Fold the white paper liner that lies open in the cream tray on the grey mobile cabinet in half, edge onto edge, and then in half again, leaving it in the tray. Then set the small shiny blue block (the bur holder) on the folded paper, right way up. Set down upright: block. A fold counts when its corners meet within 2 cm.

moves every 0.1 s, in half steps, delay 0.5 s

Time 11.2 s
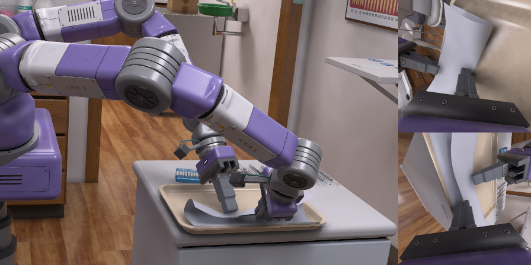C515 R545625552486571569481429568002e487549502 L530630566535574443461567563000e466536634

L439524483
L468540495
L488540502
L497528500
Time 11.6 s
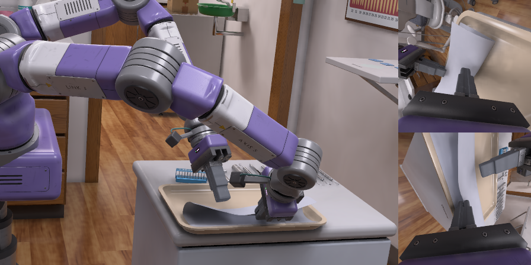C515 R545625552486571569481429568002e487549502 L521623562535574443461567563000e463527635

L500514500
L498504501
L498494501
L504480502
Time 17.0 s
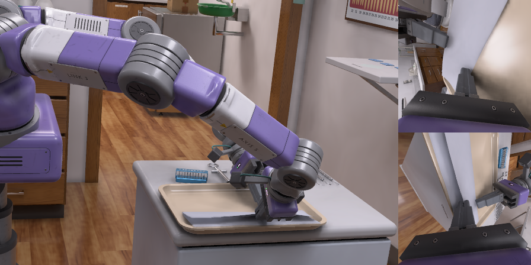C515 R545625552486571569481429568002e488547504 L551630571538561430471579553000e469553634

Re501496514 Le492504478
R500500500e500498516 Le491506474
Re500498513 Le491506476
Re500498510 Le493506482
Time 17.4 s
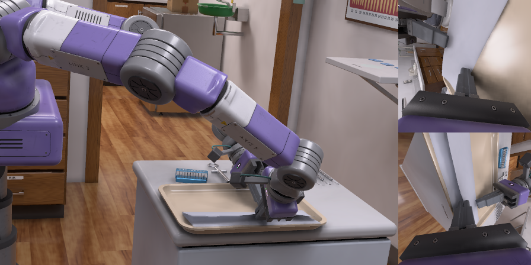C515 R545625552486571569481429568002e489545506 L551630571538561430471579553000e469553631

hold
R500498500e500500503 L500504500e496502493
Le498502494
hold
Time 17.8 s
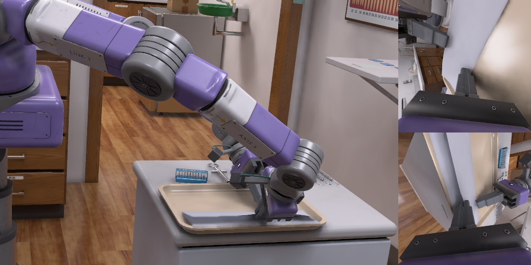C515 R545625552486571569481429568002e489545509 L551630572538561430471579553000e467554626

hold
hold
hold
hold
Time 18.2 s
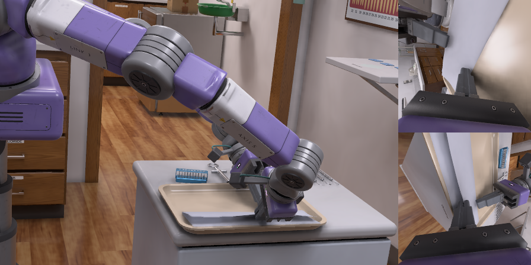C515 R545625552486571569481429568002e489544510 L551630572538561430470579553000e466554625

hold
L500494500
L500486500
L503488495
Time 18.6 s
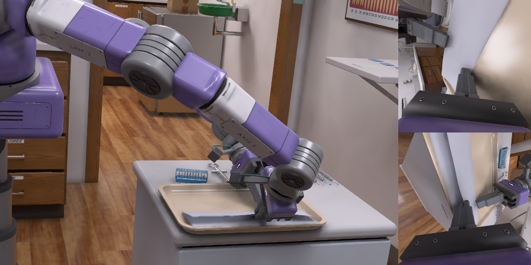C515 R545625552486571569481429568002e489544510 L551630572538561430471579553000e466554625

L501500489
L502510490
R500500500500500500512 L502516496
L500512500
hold
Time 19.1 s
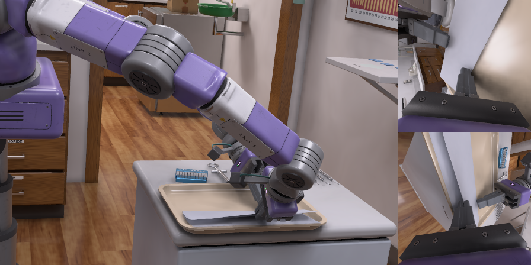C515 R545625552486571569481429568002e489544509 L551628572538561431470579554000e467552626

hold
hold
hold
R502498499
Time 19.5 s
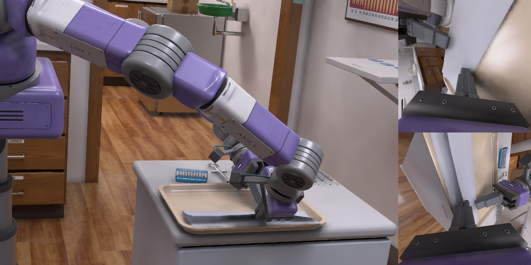C515 R545625552486571569481429568002e489544509 L551630570538561431470579554000e466555623

R504490492
R503480485500498500500
R497468474497494497500
R488462466495490491506
R473472468489480480500 L490508500
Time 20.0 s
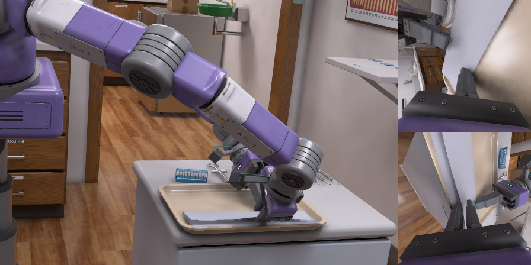C515 R545625552486571569481429568014e489544509 L551630570538561430471579553000e466555623

R460488476484470471511 L480506498
R452498483482466466500 L472506497
R450500484482466466515 L468506495
R449500482482464468500 L464506494
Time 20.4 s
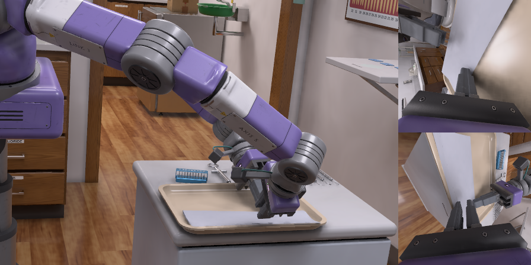C515 R544619548486572568478431569014e488537504 L551630570538561430471579553000e466555623

R448502484482464468505 L464506494
R447502486481466467500 L466506494
R449502485481466467504 L466506494
R449500485482464468500 L469506494
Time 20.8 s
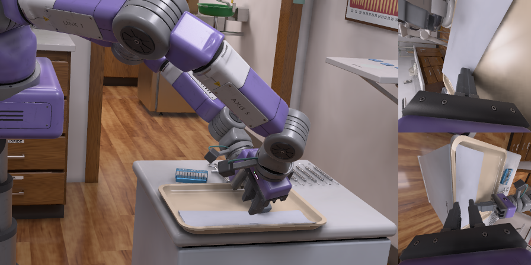C515 R535617543490582556449447568029e484520496 L547630570539561431471579553000e467550631

R448502484482464468505 L475506498
R449502485482466466500
R449502485482466466505
R449502485482466468500
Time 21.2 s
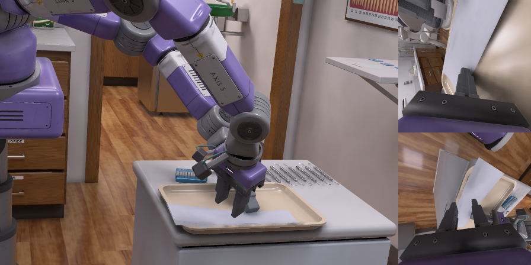C515 R524617539499591541422473556038e479507493 L541630568539561431471579553000e467547637

R449502488482466468505
R454500491483466467500
R458502496482468466500e529502585
R459508507481470464500 L497506500
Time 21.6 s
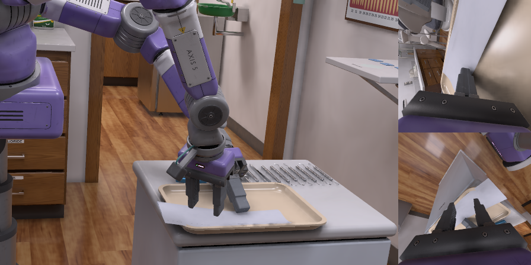C515 R513617536513595530406502535048e478494499 L537630568539561431471579553000e466546640

R458514524480474462500
R464518548481480461500
R473520561482486463503
R481516549487492472500
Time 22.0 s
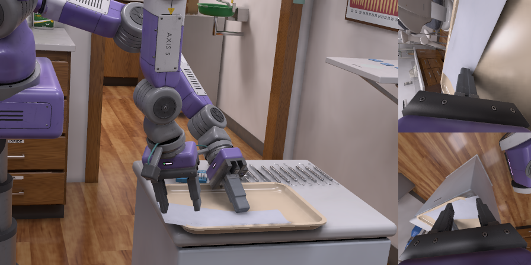C515 R502618534530593523404528508053e484489519 L537630568538561430471579553000e466546640

R490508532493494482500
R497504515498498491500
hold
hold
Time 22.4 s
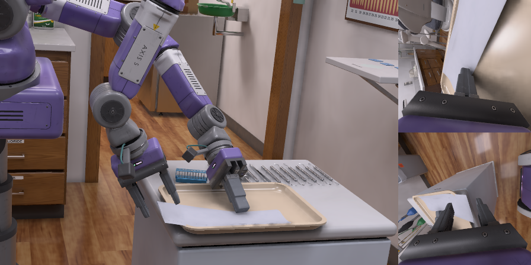C515 R493621541551584517416553485053e493505539 L537630568538561431471579553000e466546640

hold
hold
hold
R508502504
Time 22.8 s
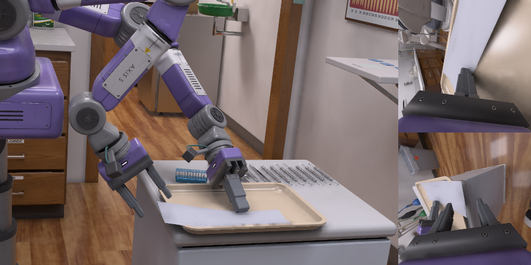C515 R491622547559579515424561480056e494512545 L537630568538561431471579553000e466546640

R517504504
R526506507
R530508509
R528508508
R519506505
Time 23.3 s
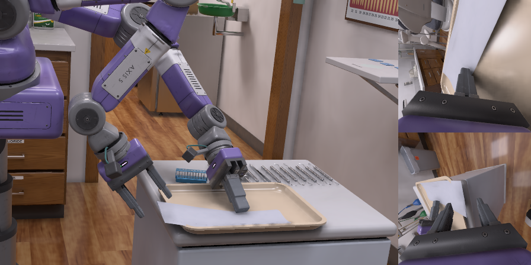C515 R491623547559579515424561480056e494512545 L537630568538561431471579553000e466546640

R510502502
hold
hold
R500502500500502500460
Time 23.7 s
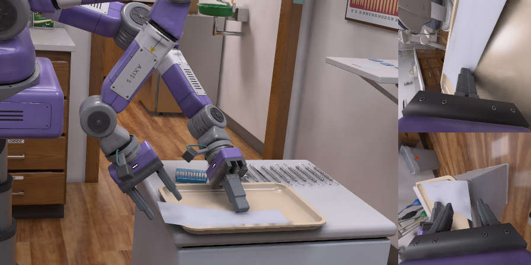C515 R497624549560579515424561480056e493510546 L537630568538561431471579553000e466546640

R500502500500502500460
R500500500500500500460
hold
hold
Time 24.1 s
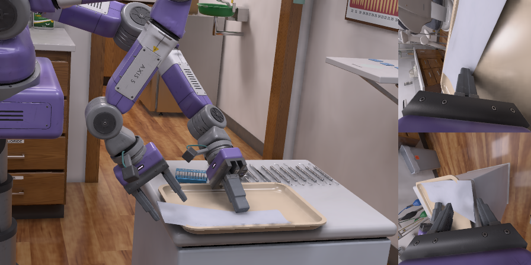C515 R498624549559579515424561480056e493510547 L537630568538561431471579553000e466546640

R502500499500500500460
R502500499500500500468
hold
hold
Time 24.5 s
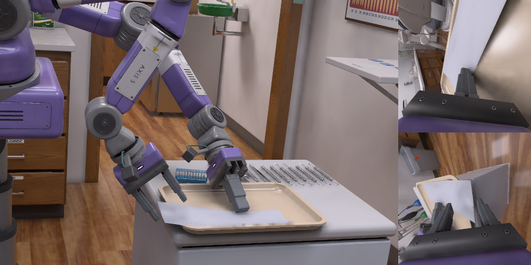C515 R498624549560579515424561480047e493510547 L537630568538561431471579553000e466546640

hold
hold
R498494501500500503500
R500486503499500508500 L496506501
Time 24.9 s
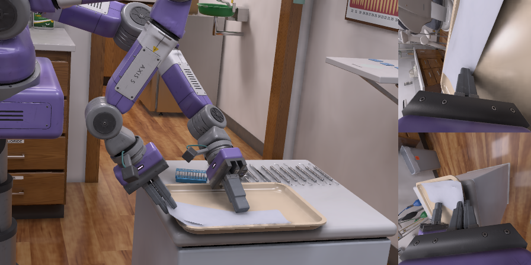C515 R499624549560579515424562480002e493510547 L537630568538561430471579553000e466546640

R501470502496500517500 L488508502
R503456503493500524500 L478506502
R504448507493500529500 L468506503
R506444511491500530500 L463506502
R511446514491500533500 L460506502
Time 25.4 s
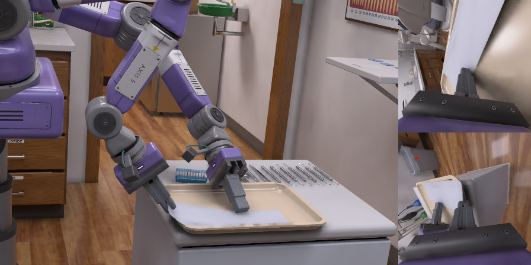C515 R498624550559580515423560480002e493506547 L536630568538561430471579553000e466546640

R518452519491500533500 L460506502
R529464523491500533500 L461506503
R539478525491500533500 L463506502
R550496523493500526500 L467506501
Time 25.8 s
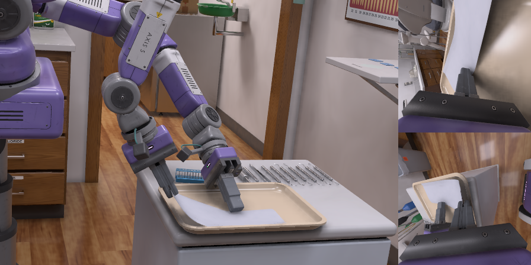C515 R499614551543590511413545478002e483484547 L532630568539561431471579553000e465546646

R555512520495500519500 L473506502
R544516513497500513500 L483506501
R528510508498500507500
R513506503500500503500
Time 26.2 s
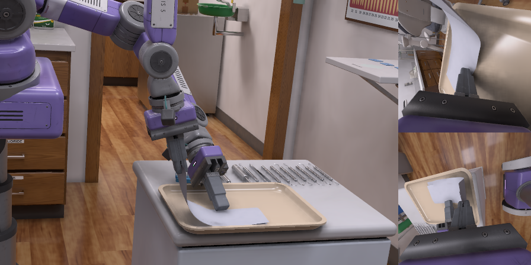C515 R504604555520598505405521476002e475474549 L524630568539561431471579553000e462547652

hold
hold
hold
R500500500500500500516
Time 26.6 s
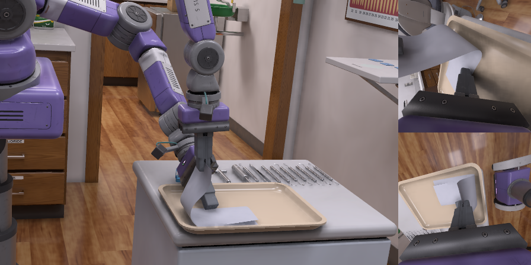C515 R515606559507600502403508475002e479480551 L520630569539561431471579553000e461547655

hold
hold
hold
hold
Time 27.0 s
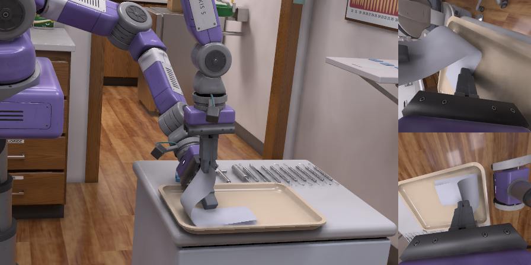C515 R515606559507600502403507475002e480480550 L520630569538561431471579553000e461547655

hold
R506504501
R513508503
R528518506
R547532510
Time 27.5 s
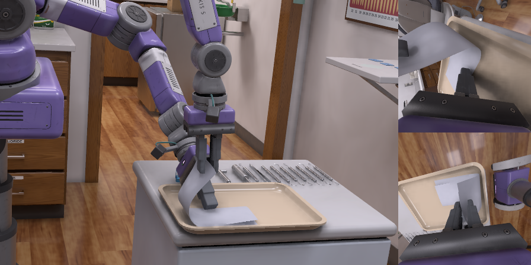C515 R515606559507600502403507475018e480480550 L520630569538561431471579553000e461547655

R555542514
R555548514
R551550512
R549552512e524566514
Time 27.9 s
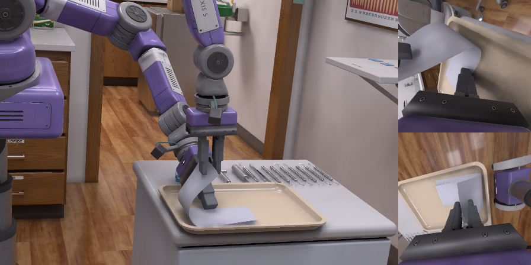C515 R519608560507600502403507475018e481483551 L520630569538561431471579553000e461547655

R542548510
R532540507
R521532506
R513530503
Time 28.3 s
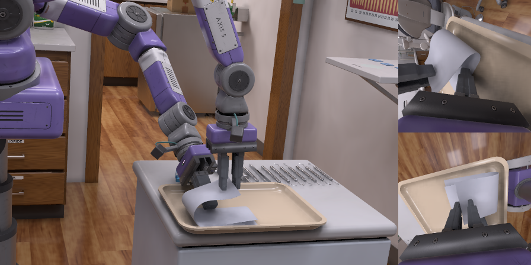C515 R530618562506600502403507475018e488496552 L520630569538561431471579553000e461547655

R507526502
R503522500
R503516500
hold
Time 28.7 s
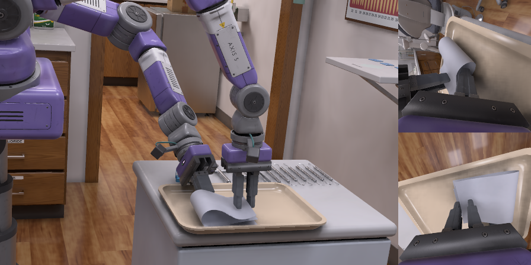C515 R537627564506600502403507475018e491508554 L520630569538561431471579553000e461547655

hold
hold
R503506500
R504504499
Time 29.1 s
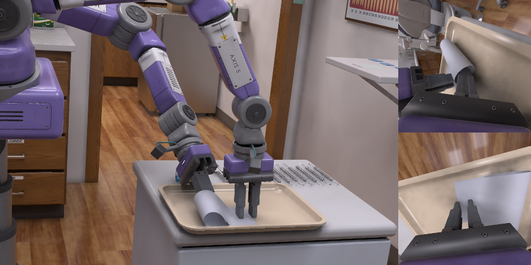C515 R538631564506600502403507475018e492512554 L520630569538561431471579553000e461547655

R507504499
R510504500
R508506501
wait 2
L504500507
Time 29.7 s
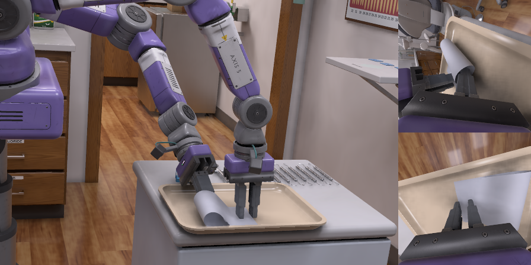C515 R539631564506600502403506475018e493512554 L520630569539561431471579553000e461547655

L506490516
L497474534
L485460541503500500500
L476444517508498504500
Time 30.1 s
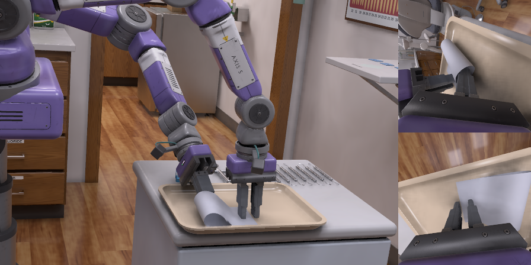C515 R540631564506600502403506475018e493513554 L520630569539561431471579553000e461547655

L475438479512496508500
L489458442
R500508500 L503490425
L505522434
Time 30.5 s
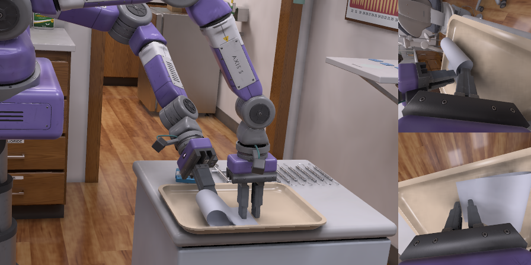C515 R540631564506600502403506475018e493513554 L519625575538562431470579554000e459541660

L499540452
L493546467
L491544476
L491536486
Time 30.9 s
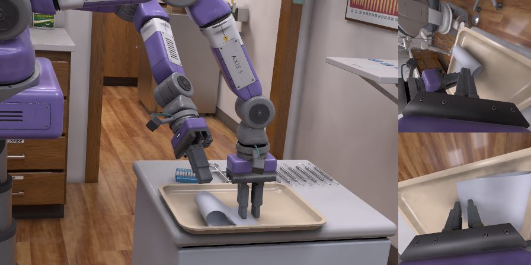C515 R540631564506600502403507475018e493513554 L516616565537567435467575558000e464530653

L489528493
L489524496
L492520496
L496512498
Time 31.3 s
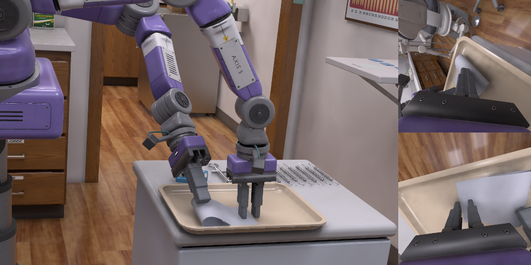C515 R540631564506600502403507475018e493513554 L514625557537567435467575558000e466540647

L497506500501500502500
L496496498
L498484494
L509472477
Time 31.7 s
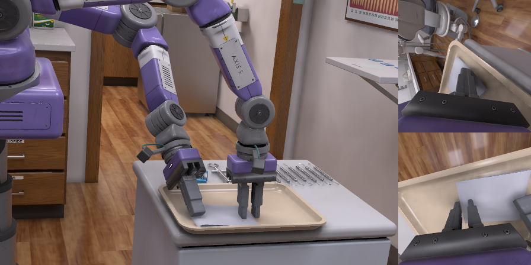C515 R540631564506600502403506475018e493513554 L513630556538566435467575558000e464545647

L517470458
L513496459
L506526472
L503534487
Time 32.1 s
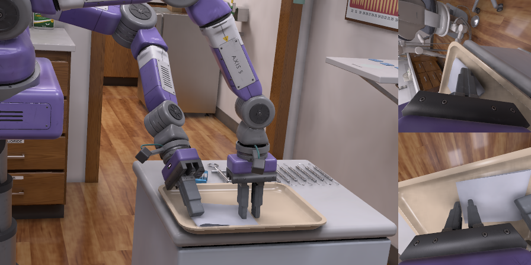C515 R540631564506600502403506475018e493513554 L512628555538567436467574558000e465544647

L501526494
L500514500
L498506501
L500498500
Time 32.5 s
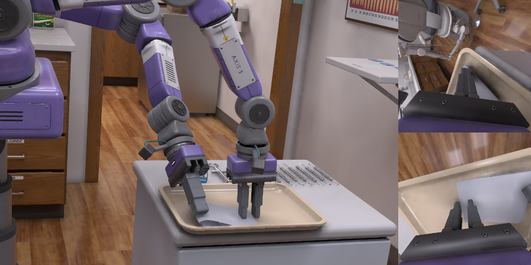C515 R540631564506600502403507475018e493513554 L514628548537567436466574558000e467543639

L498486504
L497472521
L493466545
L487478570
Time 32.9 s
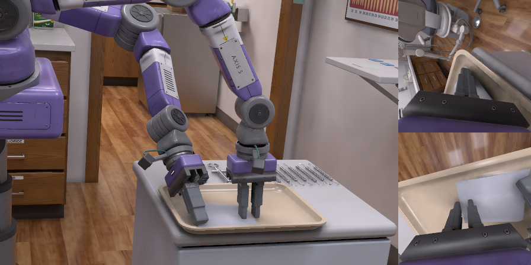C515 R540631564506600502403507475018e493513554 L514630547538566436467575558000e467545638

L484498581
L486520558
L489534527
L494534508
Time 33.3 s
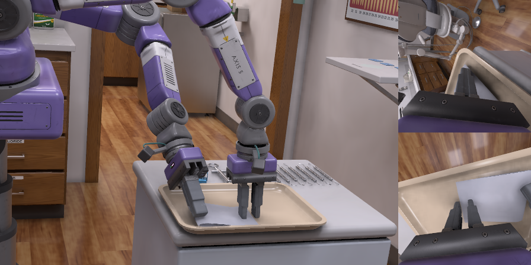C515 R540631564506600502403506475018e493513554 L513625552538567436467574558000e467540644

L500526503
L501514502
hold
hold
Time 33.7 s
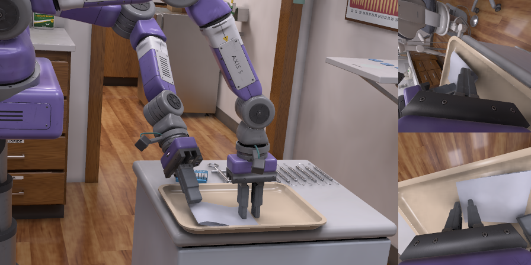C515 R540631564506600502403507475018e493513554 L510628564537567436467574558000e462542654

hold
R500500500
R500494500500500500516
hold
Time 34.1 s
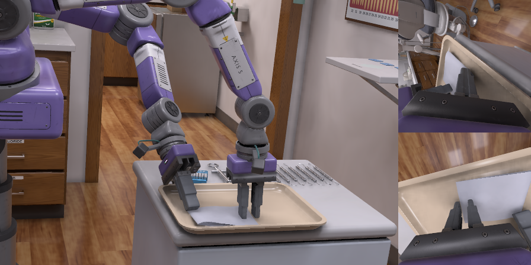C515 R540631564506600502403507475018e493513554 L510630564538566435467575558000e461545655

hold
hold
hold
hold
R500498500
